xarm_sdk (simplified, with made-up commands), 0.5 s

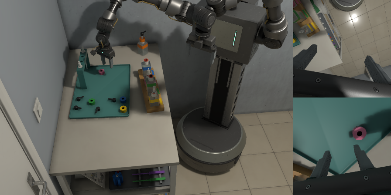R 427 -598 95, 0 1 -100, -7 -100 -1, 53. L 457 22 410, 0 0 -100, 0 100 0, 110. Base. Camera 1530 456 1289, -58 -40 -71, -54 84 -4
right.set_servo_cartesian([427.2, -598.2, 94.8, -179.7, 0.0, -3.9])
right.set_gripper_position(408)
left.set_servo_cartesian([457.3, 22.2, 410.4, 180.0, 0.0, -180.0])
left.set_gripper_position(850)
base.move(0.0, 0.0, 0.0)

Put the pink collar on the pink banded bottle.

right.set_servo_cartesian([437.6, -653.3, 65.7, -180.3, 0.1, 13.4])
left.set_servo_cartesian([457.3, 22.7, 410.8, 180.0, 0.0, -180.0])
